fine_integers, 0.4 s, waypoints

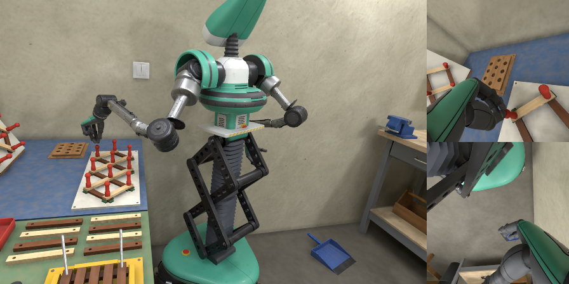R -55 -261 -18, -94 -18 -28, 29 -4 -96, 96, tips 15 -12 123, 21 106 124, 4 106 125, -13 107 122, -28 104 102. L 348 483 107, -4 -2 -100, -96 -26 4, 0, tips 16 -41 124, 23 -52 125, 6 -49 125, -10 -41 61, -21 -40 55. Base. Camera -809 957 557, 64 -69 -34, -71 -70 9
-5486,-26097,-1779,-13914,-15246,12345,9600,1501,-1204,12307,2109,10568,12423,397,10636,12531,-1252,10671,12162,-2813,10438,10221,34786,48263,10714,24661,-18848,-338,0,1583,-4107,12395,2333,-5226,12473,633,-4912,12489,-985,-4067,6133,-2117,-4013,5527,0,0,0

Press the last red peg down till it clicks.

-5546,-26142,-1792,-13913,-15251,12339,9600,1492,-1200,12307,2112,10562,12425,393,10631,12533,-1256,10666,12164,-2816,10434,10224,31352,52433,17358,24667,-18849,-317,1524,1495,-2894,12441,2378,-6445,12567,604,-6477,12538,-958,-3974,6599,-2132,-3919,5876,4,0,2
